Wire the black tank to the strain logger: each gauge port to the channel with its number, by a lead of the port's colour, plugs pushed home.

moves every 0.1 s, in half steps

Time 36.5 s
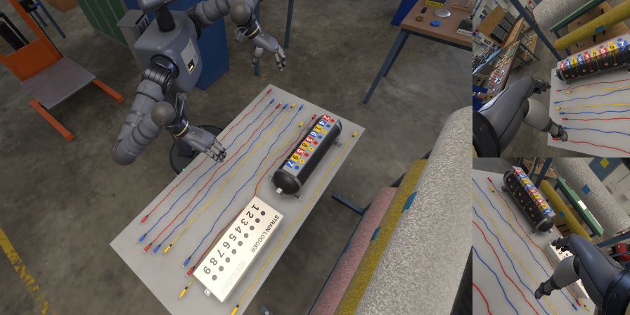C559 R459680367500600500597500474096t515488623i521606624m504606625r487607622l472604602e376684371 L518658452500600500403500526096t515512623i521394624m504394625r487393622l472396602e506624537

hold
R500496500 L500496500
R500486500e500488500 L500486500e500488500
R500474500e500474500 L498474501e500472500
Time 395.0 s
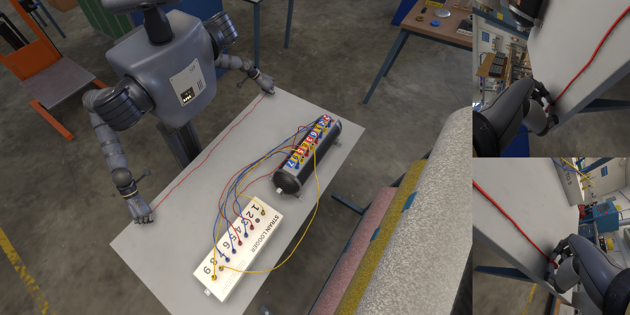C559 R380745324475591466578498437000t518535605i519556607m507543565r491541558l479540553e349657416 L527745507528591532423502564001t518466606i519443607m507456564r490457557l478458552e425669499

R503498498m500501498r499501498e491496494 L503498498t500494498i501507497m500500501r500500501
R510490493e488496489 L512488492t501489495i502511494
R520480484503498498500t501511495i503489494m500501499r499501499l500501499e488502486 L524472481t501488494i502511493m500500499r500500499
R531476474509496496500t500507497i501492496m500501499r500501499 L533462470t501492496i502508495m500499498l500500499
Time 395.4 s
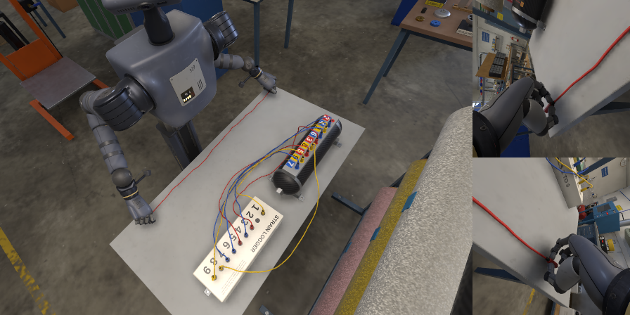C559 R383742322476592468578499438000t517536605i524556608m507545563r490542556l478542551e347657414 L531741504528591531423502564001t518466606i518443608m507456564r490458557l478458552e426670498

R544474465514494493500t500504498i499494497r500502499 L542454459t500495498i501506497
R558472458519494492500 L552446448498500501500
R569470455520494491500 L559442441495500503500r499499499e545544488
R576468458520492491500 L561440437492502510500e563544500
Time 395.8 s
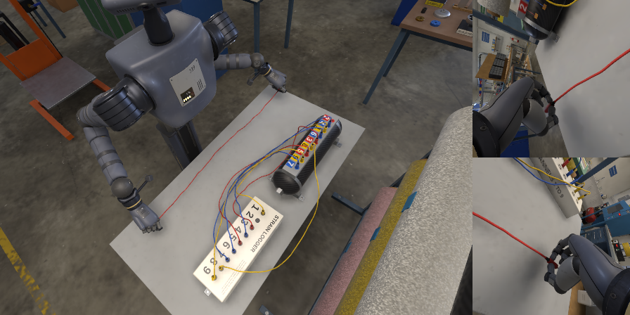C559 R397736313483597480581502442001t517535606i519556608m507545562r490543555l478542551e344665401 L542729492526592529423502564002t517466606i518443608m507455563r490457556l478458551e432678495

R582468464522492490500 L560440435490504514500e579530531
R585468469522492490500 L557440434489506515500e593504565
R587468475523492491500 L553442432485506517500e603500563
R590466480525492490500 L551440429484506518500e612498550
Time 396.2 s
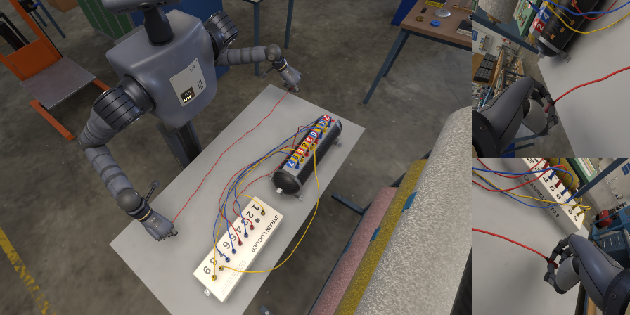C559 R416729308491600496585506448001t517535606i519556608m507545562r490543555l478542551e345676381 L554716477515597519426498567002t517466606i518443608m507455563r489457556l478458551e452681505

R592464483525490488500 L550438427484506518500e620498537
R593464487525490488500 L549438426482506520500
R594464492527492489500 L545440428481506522500
R595462498527492489500 L542440430481508522500
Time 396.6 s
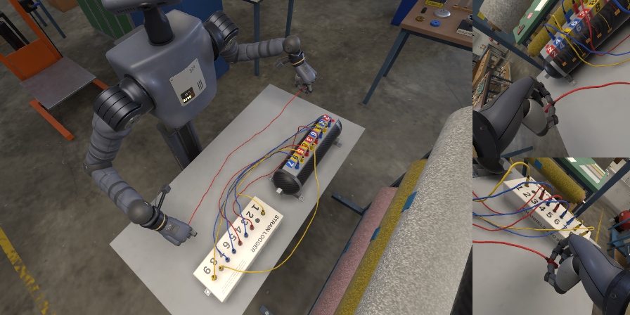C559 R437721306499599516589508455001t517535606i519556608m507545562r490543555l478542551e353684359 L564702461500600507430496571002t517466606i518443608m507455563r489457556l478458551e479681510

R598460501525490488500 L539442430481508522500
R597462507525490488500e572528429 L536444429480508524500
R596464509528490488500t501506498i501493496e579526439 L534446429478508525500
R595464515528490488500t502505498i501494496e582522446 L532448430478508525500
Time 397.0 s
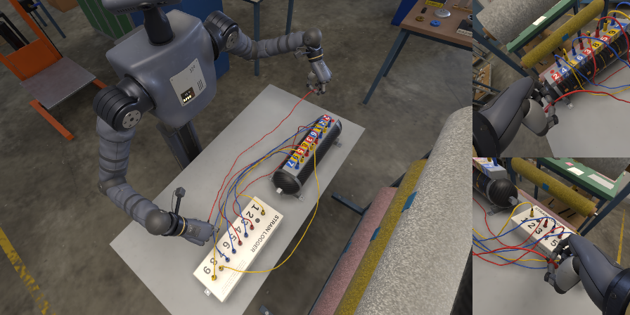C559 R459712308505593536593509464001t517535606i519556608m507545562r490543555l478542551e369690342 L571690444482598492435494576002t517466606i518443608m507455563r489457556l478458551e503677507

R595466518527490486500t502506498i502493496 L530452431479508526500
R595468522529490485500t501505498i501494496 L527458433478508527500
R592472524530490487500 L525464437475508527500t501493497i502507496
R586478523528490488500 L523470438475508527500t501492496i502509495
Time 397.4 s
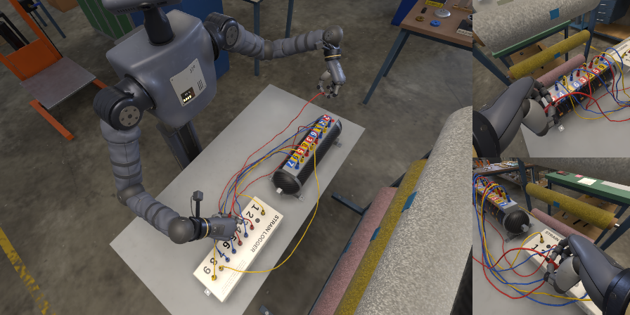C559 R480706314510583556596507474001t518535606i519556608m507545562r490543555l478542551e387693333 L576681429461589478441495581001t517465606i519444608m507455563r489457556l478458551e521673499

R582486524527492486500 L521480442478508527500i502508495l501500499
R576494523527492486500 L519492446478508527500t500495497i500506496
R569506523525492488500 L518508452476508529500
R562522520524492489500 L516526455476510529500t501495498
